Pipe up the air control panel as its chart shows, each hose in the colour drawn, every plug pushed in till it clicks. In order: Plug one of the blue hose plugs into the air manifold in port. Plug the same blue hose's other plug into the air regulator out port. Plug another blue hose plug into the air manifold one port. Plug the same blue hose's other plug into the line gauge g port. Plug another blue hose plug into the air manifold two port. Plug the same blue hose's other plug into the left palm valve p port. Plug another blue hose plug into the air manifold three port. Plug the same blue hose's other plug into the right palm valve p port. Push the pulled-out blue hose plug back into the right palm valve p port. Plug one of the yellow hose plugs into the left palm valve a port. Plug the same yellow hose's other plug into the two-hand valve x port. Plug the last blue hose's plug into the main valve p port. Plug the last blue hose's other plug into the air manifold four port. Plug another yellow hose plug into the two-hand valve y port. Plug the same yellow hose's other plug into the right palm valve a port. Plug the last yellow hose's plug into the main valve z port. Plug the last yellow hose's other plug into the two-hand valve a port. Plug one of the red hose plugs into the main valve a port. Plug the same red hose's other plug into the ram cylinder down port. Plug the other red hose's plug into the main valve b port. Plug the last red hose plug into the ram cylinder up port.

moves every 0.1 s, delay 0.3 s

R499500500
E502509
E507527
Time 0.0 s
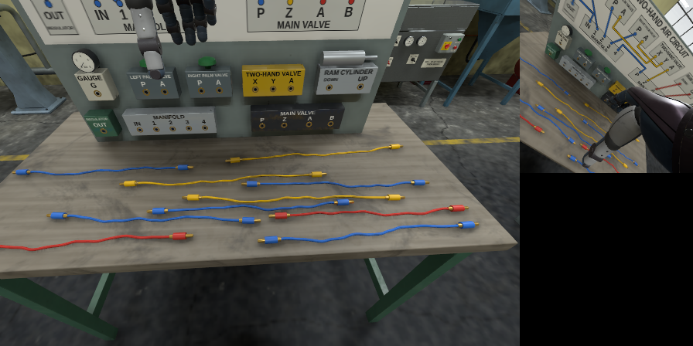C545 R476518312500600500498500600081t513490603i518589604m503590605r489590602l476588586e540484266 E498544

E512545
E513548
E509534
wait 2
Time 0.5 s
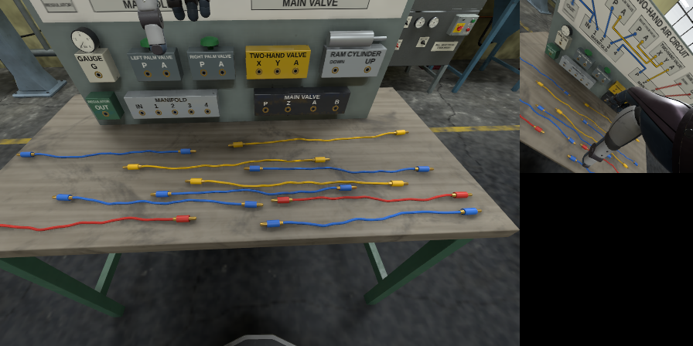C550 R477517313500600500500500600081t513490603i518589604m503590605r489590602l476588586e541482266 E500549

hold
hold
hold
hold
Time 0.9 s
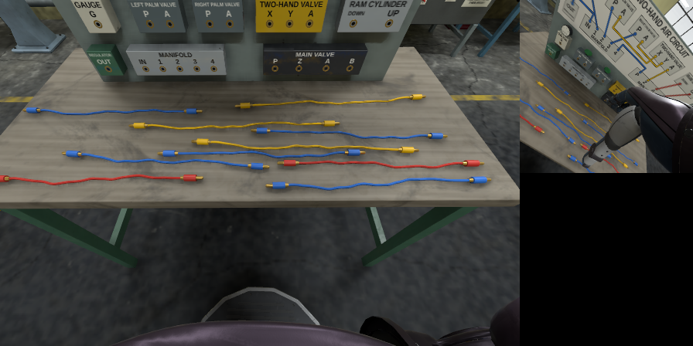C556 R480514316500600500503500600081t513490603i518589604m503590605r489590602l476588586e542480266 E502556

hold
Ri499500500m500492500r500497501
Ri497500500m500471494r500480499l501490505
Ri496500500m501454476r501451484l504464503
Ri496500500m502459464r502450462l506447484
Rm502478468r502469458l504459462
Rl502483464
Rr500499491l500499480
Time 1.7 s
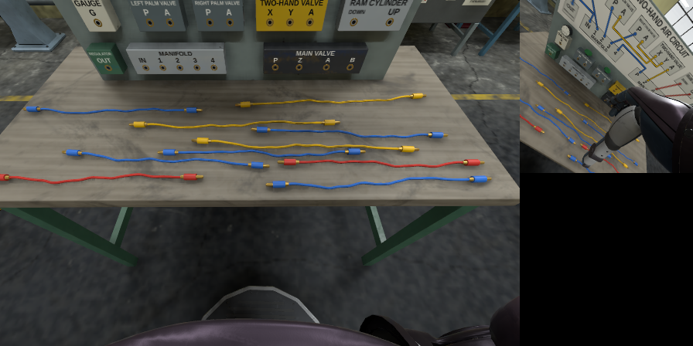C556 R480514316500600500503500600071t513490603i515589604m503558597r490564600l478573592e542480266 E502556

Rm500500496r500500498l501500496
R499499499r500501497l500501497
R499496499l500500498e500496500
R499491500e500490500
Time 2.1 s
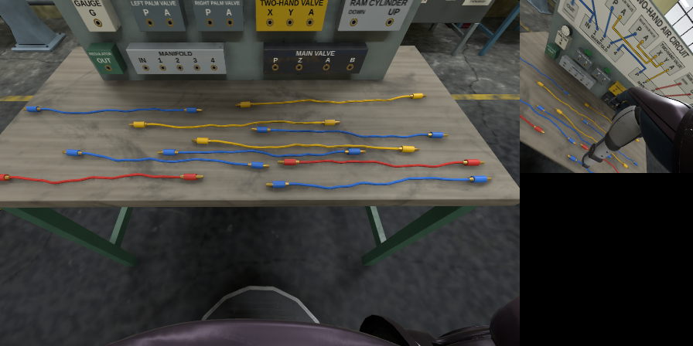C556 R480514316500600500503500600060t513489603i513589604m505536566r491533559l482532553e542480266 E502556

R499485500r500500499e500484500
R499479500e500480500
R499474499e499478500
R499472499e499477500
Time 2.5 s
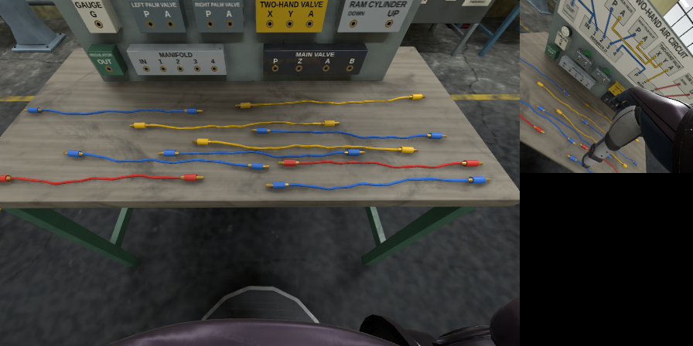C556 R480514315500600500503500600061t513489603i513589604m505537563r491534556l482532550e542480266 E502556

R499474500e499477500
R499476500e500477500
R499478500e500477500
R499477500e500477500
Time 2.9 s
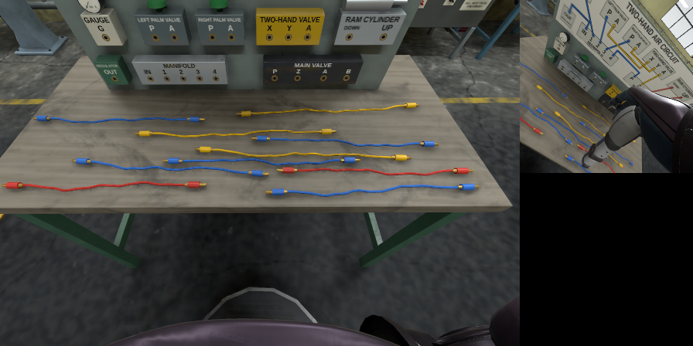C556 R480513315500600500503500600061t513489603i513589604m505537563r491534556l482532550e542480266 E502556

R499478500e500477500
R499478499e500477500
R499478499e500477500
R499477500e500477500
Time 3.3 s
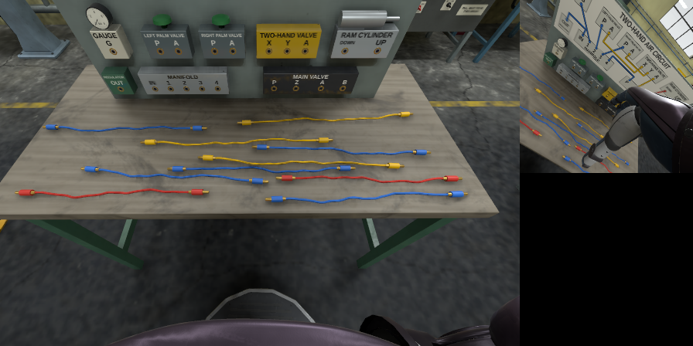C556 R480513316500600500503500600061t513489603i513589604m505537563r491534556l482532550e542480266 E502556

R499477500e500477500
R499476500e500477500
R499478500e500477500
R499478500e500477500
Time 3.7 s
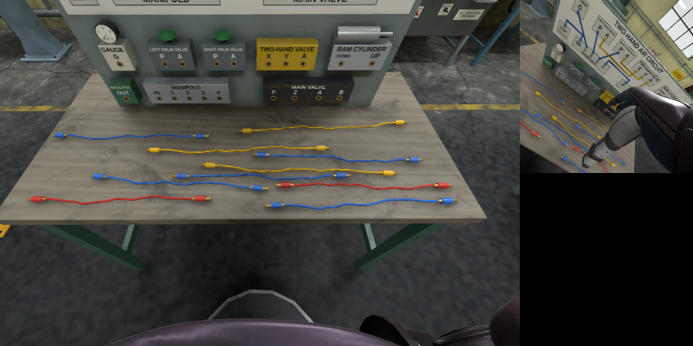C556 R480513315500600500503500600061t513489603i513589604m505537563r491534556l482532550e542480266 E502556

R499477499e500477500
R499477499e500477500
R499481500e501478500
R499485500e502479500
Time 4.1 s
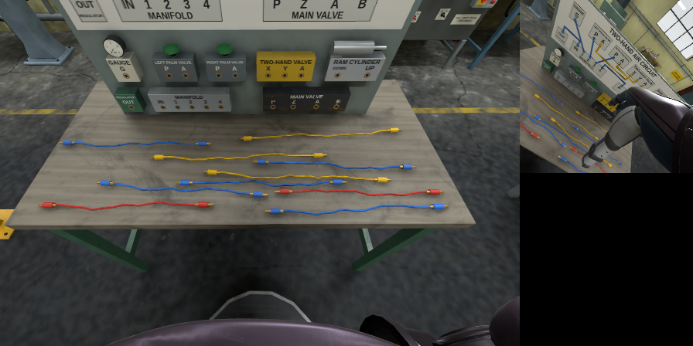C556 R480513316500600500503500600061t513489603i513589604m505537563r491534556l482532550e542480266 E502556

R499491500e501486500
hold
hold
hold
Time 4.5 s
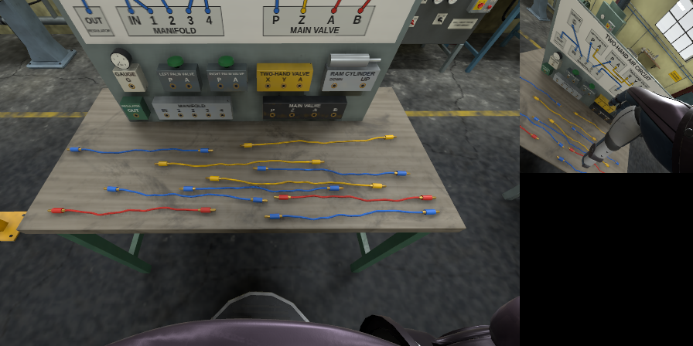C556 R480514315500600500503500600061t513489603i513589604m505537563r491534556l482532550e542480266 E502556

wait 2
R500501501
R500504505500500501500
R502508510499500502500e506506512
R503513515498499503500e509510519
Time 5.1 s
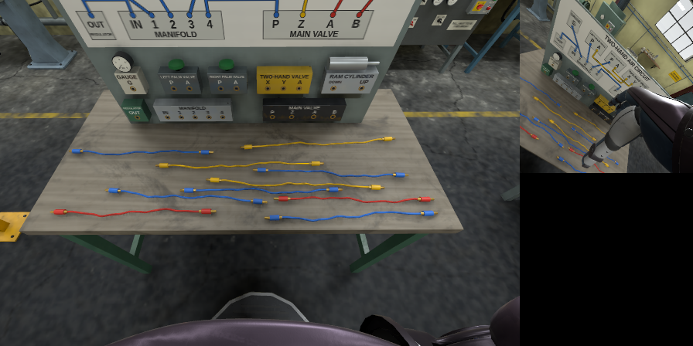C556 R480515315500600500503500600061t513489603i513589604m505537563r491534556l482532550e542480266 E502556

R504519521498499504500e512513524
R505525525498499505500e514517528
R506531528498500506500e517522532
R506537529497499508500e520528535
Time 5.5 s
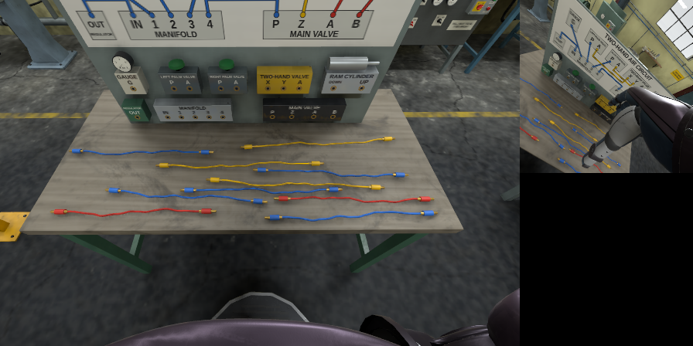C556 R481517319498600499503501600061t513489603i513589604m505537563r491534556l482532550e544482270 E502556

R507544530497499509500e523535537
R507550530496500510500e525541537
R508556528496500511500e526548536
R508560525496500512500e528554533
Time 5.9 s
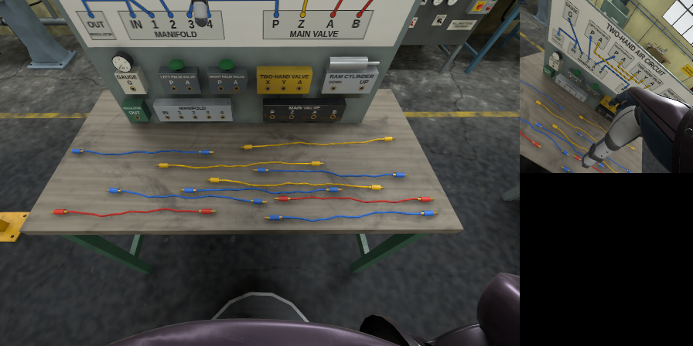C556 R483530330489599495501505600061t513489603i513589604m505537563r491534556l482532550e551490282 E502556

R509565519496501513500e529559528
R509569514495502514500e529564523
R510570508496502514500e530567515
R512569503498501512500e530567507
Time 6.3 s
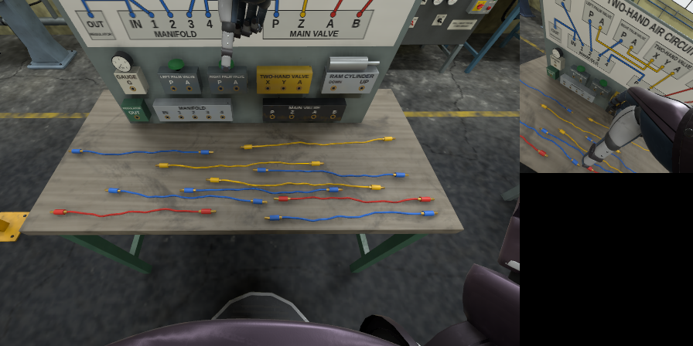C556 R486551341475596489499511599061t513489603i513589604m505537563r491534556l482532550e561509296 E502556

R515568498500501510500e528568500
R517565494503502508500e529566492
R519562490504502506500
R519558485505502505500e526561478
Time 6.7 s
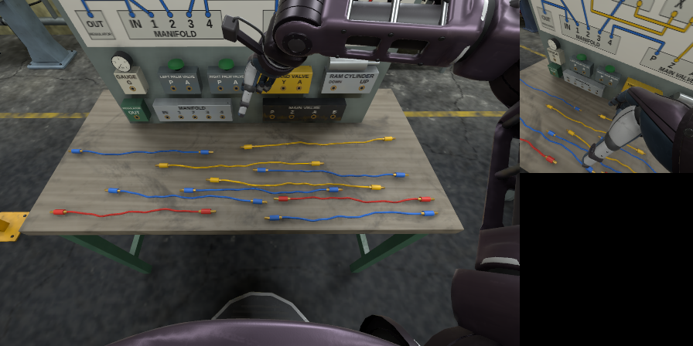C557 R490579345457589485499516599061t513489603i513589604m505537563r491534556l482532550e572535303 E502556

R519552481505502505500e524557473
R518547477505502504500e523549469
R517542474505502503500e521540467
R516536472505502503500e519535465
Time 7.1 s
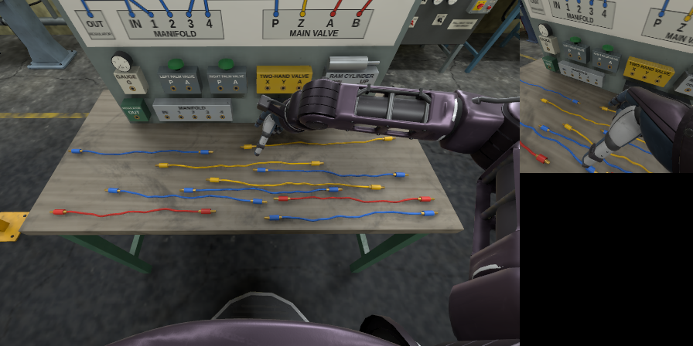C556 R497604342449585490500512599061t513489603i513589604m505537563r491534556l482532550e583559298 E502556

R515530472505501502500e517528466
R513525474504500501500e515521469
R511520476504500501500e512516472
R509517478e511512475
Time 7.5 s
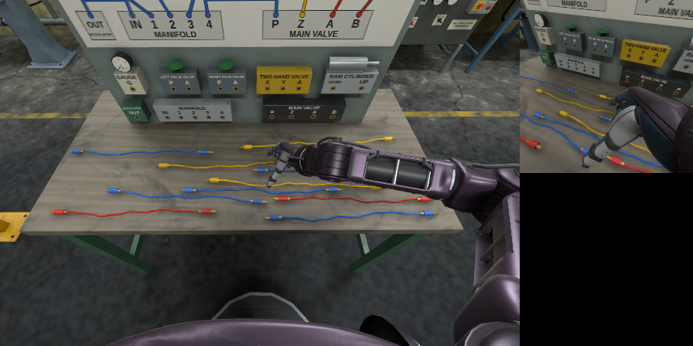C556 R504621332444583497502505600061t513489603i513589604m505537563r491534556l482532550e591577285 E502556

R507512481502500501500
R506509485502500500500
R504506489
R502503494501500500500
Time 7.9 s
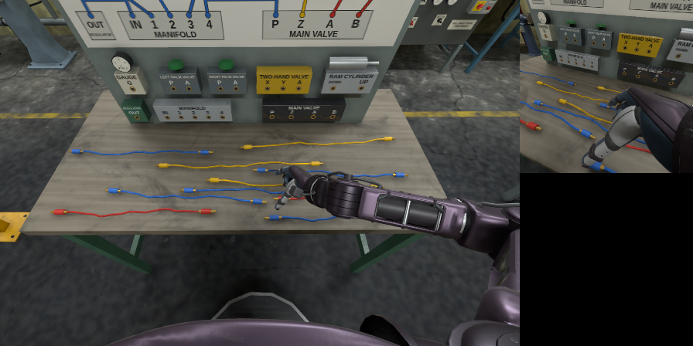C556 R509630323443582502502500600061t513489603i513589604m505537563r491534556l482532550e596584274 E502556

hold
hold
hold
hold
